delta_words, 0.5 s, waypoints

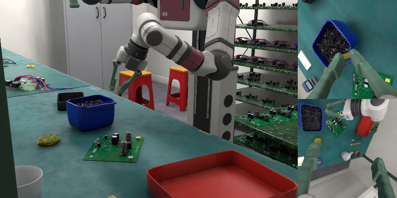R -204 -43 1057, 36 78 -52, 44 -63 -64, 100. L -96 237 1019, -46 87 18, 89 43 17, 11. Camera 367, 0 26 97, 100 0 0

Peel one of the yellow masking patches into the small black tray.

R right 0 tipaway 0 L left 58 up 20 away 111 tipaway 10 ccw 2 tipleft 3 close 2
